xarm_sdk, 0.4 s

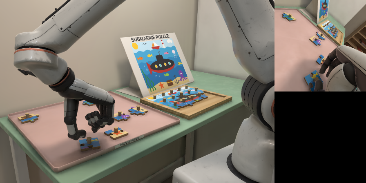R 418 290 38, -1 -2 -100, 25 -97 2, 10, tips 24 44 155, 25 89 157, 9 62 106, -14 57 94, -30 56 84. Base. Camera -204 538 374, 80 -53 -30, -55 -83 -1
arm.set_servo_cartesian([418.1, 290.5, 37.6, 179.1, 0.6, 14.3])
arm.set_gripper_position(61)
arm.move_thumb(24.2, 44.2, 154.7)
arm.move_index(25.0, 88.8, 156.7)
arm.move_middle(9.0, 61.7, 105.5)
arm.move_ring(-14.1, 57.1, 93.7)
arm.move_little(-30.2, 55.5, 84.3)
base.move(0.0, 0.0, 0.0)

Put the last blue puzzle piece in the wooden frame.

arm.set_servo_cartesian([418.5, 291.6, 30.8, 180.0, 0.6, 14.4])
arm.set_gripper_position(62)
arm.move_thumb(24.3, 44.8, 154.8)
arm.move_index(24.5, 88.1, 156.5)
arm.move_middle(8.9, 61.4, 105.4)
arm.move_ring(-14.2, 57.2, 93.6)
arm.move_little(-30.5, 55.4, 84.6)
base.move(0.0, -0.1, 0.0)
